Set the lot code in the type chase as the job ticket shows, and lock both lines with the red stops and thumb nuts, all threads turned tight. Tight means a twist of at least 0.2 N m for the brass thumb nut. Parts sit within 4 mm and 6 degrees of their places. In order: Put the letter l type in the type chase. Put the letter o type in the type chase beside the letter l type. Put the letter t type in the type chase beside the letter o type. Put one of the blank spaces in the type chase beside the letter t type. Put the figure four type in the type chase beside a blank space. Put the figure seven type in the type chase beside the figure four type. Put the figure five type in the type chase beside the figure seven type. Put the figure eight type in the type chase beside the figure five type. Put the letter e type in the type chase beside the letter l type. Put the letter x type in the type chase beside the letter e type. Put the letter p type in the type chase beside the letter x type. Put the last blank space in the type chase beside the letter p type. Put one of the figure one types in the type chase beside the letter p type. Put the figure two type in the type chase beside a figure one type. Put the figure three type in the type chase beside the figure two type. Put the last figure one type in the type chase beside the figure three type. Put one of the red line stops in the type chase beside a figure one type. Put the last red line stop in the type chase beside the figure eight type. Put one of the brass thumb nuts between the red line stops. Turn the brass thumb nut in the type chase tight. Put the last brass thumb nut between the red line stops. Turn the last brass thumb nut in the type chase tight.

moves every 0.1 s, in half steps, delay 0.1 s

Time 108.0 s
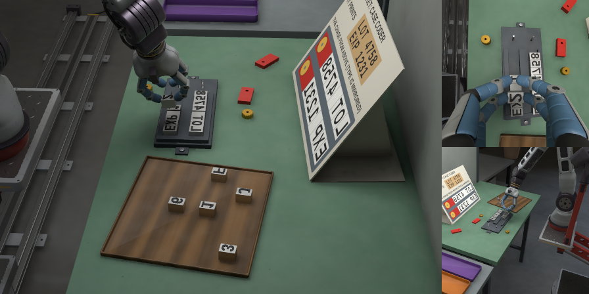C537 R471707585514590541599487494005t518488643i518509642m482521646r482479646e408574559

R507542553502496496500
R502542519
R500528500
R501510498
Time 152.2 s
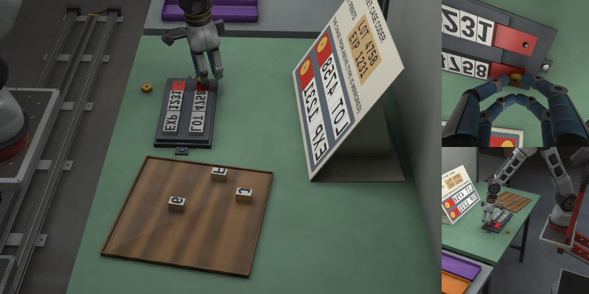C537 R492719613513599501491500600018t518483646i518517646m482506642r482495642e428586584

R497500487500604500500
R495502488500608500500
R492502489500612500500
R489502490501614498500
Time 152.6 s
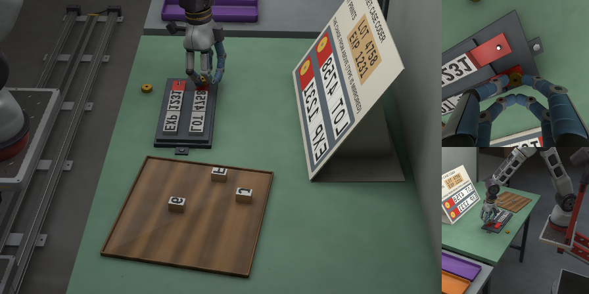C537 R491719610511599491561500579018t518483646i518517646m482506642r482495642e429587586

R487502494500616500500
R487502495500616500500
R487502498500616500500
R486502502500616500500
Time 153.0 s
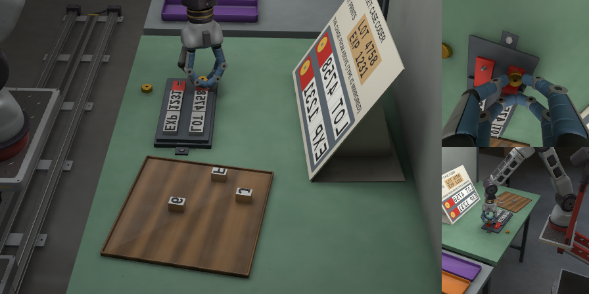C537 R488719609501599486600500509018t518483646i518517646m482506642r482495642e431588587

R487502504500616500500
R487502507500616500500
R488502510503616499500
R492502512503616499500
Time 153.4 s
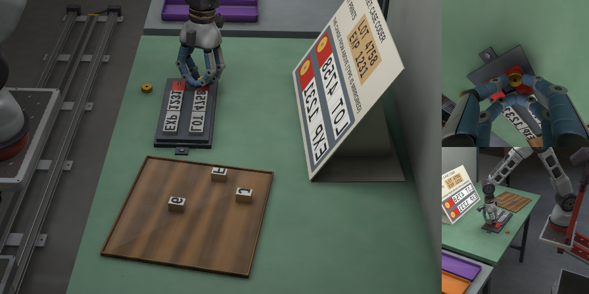C537 R485719610491599489575500433018t518483646i518517646m482506642r482495642e432589586

R495500513500616500500
R497502514500616500500
R499502515502616501500
R504500515502616501500
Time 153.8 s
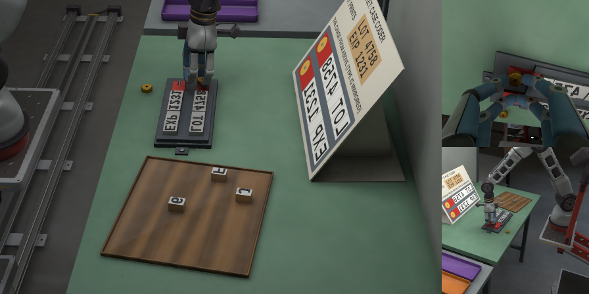C537 R484719613487599499502500400018t518483646i518517646m482506642r482495642e433589584

R506502514502616501500
R509502513500616500500
R509500509500600500500
R508502506500576500500
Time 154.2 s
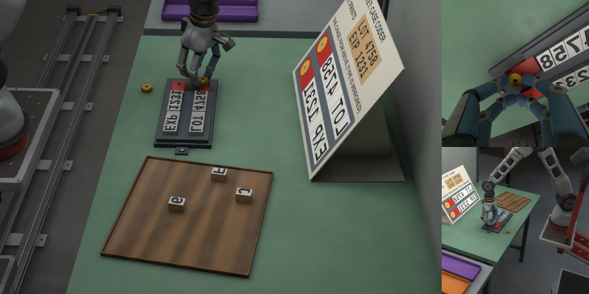C537 R485719616490599510428500431018t518483646i518517646m482506642r482495642e432588583

R505502503500546500500
R502500501500520500500
hold
hold
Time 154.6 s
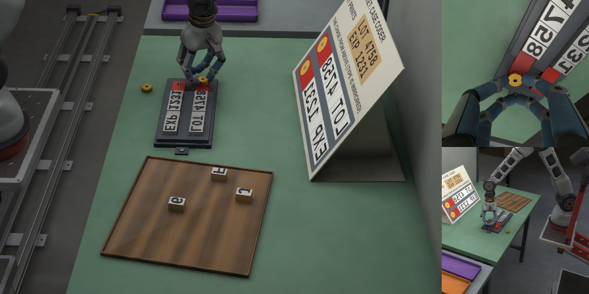C537 R486719617494599512411500454018t518483646i518517646m482506642r482495642e431588583

R500502500500496500500t500510496i499485494m500494497r500507497
R500502500500494500500t500502499i500496499m500498499r500502499
R500500500500492500500t500499500i500501500m500501500r500499500
R498498499502488501500
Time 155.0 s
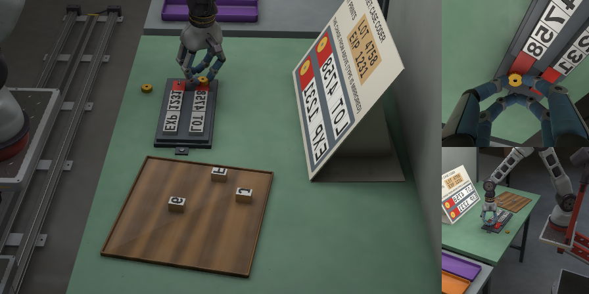C537 R486719617493599512413500451020t518482646i518518646m482507642r482495642e432588583

R496494498500472500500t500499500m500501500r500499500
R496488496500452500500t500499500i500501500m500501500r500499500
R493488492500422500500t500497500i500503500m500503500r500497500
R492494489500400500500t500493500i500507500m500511502r500488502
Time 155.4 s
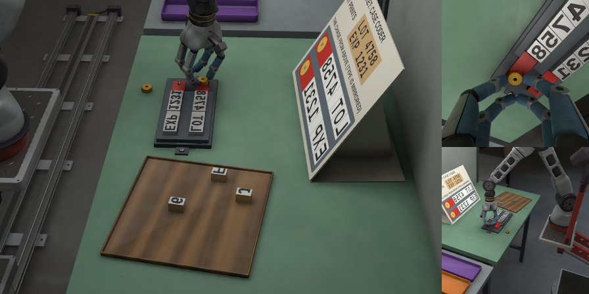C537 R485718616490599510428500431023t518480646i518520646m482509643r482493642e431588583

R495498488500388500500t500494500i500506500m500513503r500485503
R496498487500386500500t500497500i500503500m500512503r500486503
R498500486498386499500i500501500m500508502r500491502
R503500486498386499500m500505501
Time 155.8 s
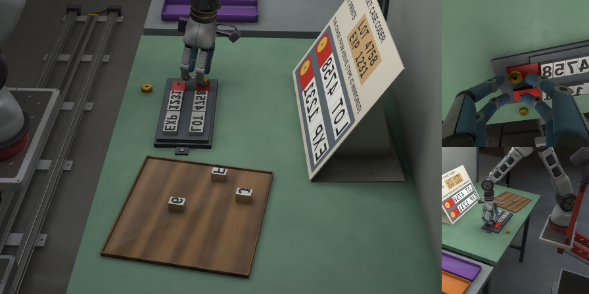C537 R484717613486599500499500400035t518474646i518525646m482521645r482479645e432588584

R505500485500384500500m500503501r500497501
R507500486500384500500
R510500489498386499500
R513500493498386499500
